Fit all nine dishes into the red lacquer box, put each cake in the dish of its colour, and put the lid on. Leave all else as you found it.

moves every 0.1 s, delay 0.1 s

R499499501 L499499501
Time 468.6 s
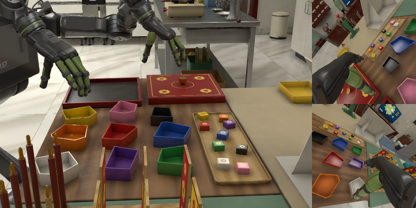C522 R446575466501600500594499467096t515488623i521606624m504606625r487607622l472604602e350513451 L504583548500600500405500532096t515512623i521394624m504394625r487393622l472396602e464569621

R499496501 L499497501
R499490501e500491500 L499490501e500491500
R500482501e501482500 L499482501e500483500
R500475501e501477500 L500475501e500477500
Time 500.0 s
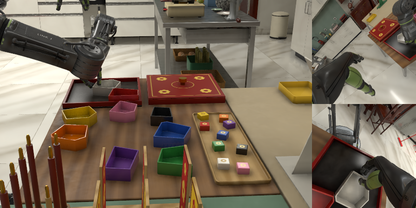C522 R442615590527596497405527514015t515532624i523562625m506562625r490541564l478540558e449574519 L409557667500600501400500503096t515512623i521394624m504394625r487393622l472396602e324550672

R501478497r500500502
R507471487l500499501
R515472474500501500500e512481478
R522481461e513481464
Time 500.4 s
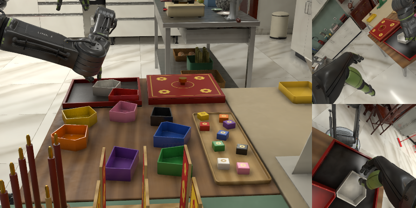C522 R445606586527596498405527514015t515532624i523562625m506562625r490541566l478539559e452569515 L409557667500600500400500503096t515512623i521394624m504394625r487393622l472396602e324550672

R528490453500502500500e509487456
R530497449e504493455
R530499449499502500500
R529500449
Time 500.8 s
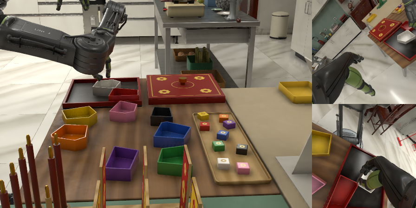C522 R457602567527596497405527517015t515532624i523562625m506562625r490541566l478539560e454565495 L409557667500600501400500503096t515512623i521394624m504394625r487393622l472396602e324550672

R530499449499502500500
R530499449
R530499449
R530500449500502500500
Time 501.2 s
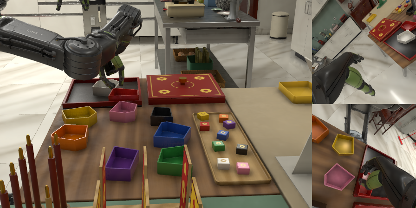C522 R470602545527596496406528518015t515532624i523562625m506562625r490541566l478539560e452562478 L409557667500600501400500503096t515512623i521394624m504394625r487393622l472396602e324550672

R530499450
R530499450499502500500
R529499450
R529500450499502500500e494491483
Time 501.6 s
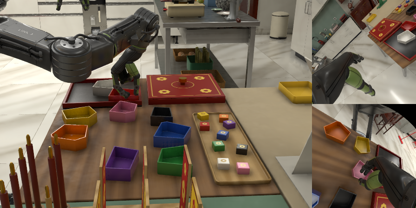C522 R484602523527596495406527521015t515532624i523562625m506562625r490541566l478539560e449559467 L409557667500600501400500503096t515512623i521394624m504394625r487393622l472396602e324550672

R529500450e496490487
R529502452e497493492
R526506456499501500500e498495496
R519511467e500499500
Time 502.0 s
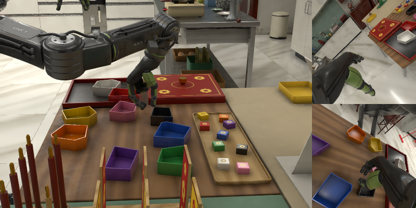C522 R497603502526596495406527523015t515532624i523562625m506562625r490541566l478539560e447556463 L410556667500600501400500503096t515512623i521394624m504394625r487393622l472396602e324550672

R512513479500501499500
R505509490
hold
hold
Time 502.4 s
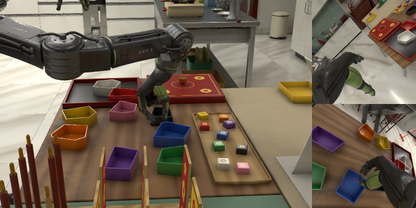C522 R501608494527596494407527524015t515532624i523562625m506562625r490541566l478539560e447556463 L410557667500600501400500503096t515512623i521394624m504394625r487393622l472396602e324551672

hold
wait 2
R499498501
hold
R499499501
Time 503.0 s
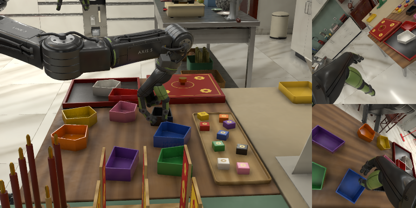C522 R501608494527596494407528524015t515532624i523562625m506562625r490541566l478539560e447556463 L410557667500600501400500503096t515512623i521394624m504394625r487393622l472396602e324551672

hold
hold
R497506500
R495514500
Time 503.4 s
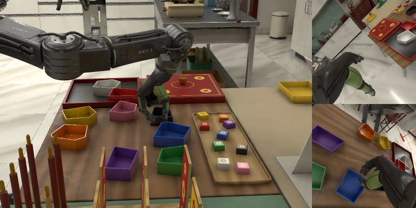C522 R501609494527596494407528524015t515532624i523562625m506562625r490541566l478539560e447557463 L410557667500600501400500503096t515512623i521394624m504394625r487393622l472396602e324551672

R496518499
R498518499t500504500i500496500m500496500
R499514500
R499509500t500504500i500496500m500496500
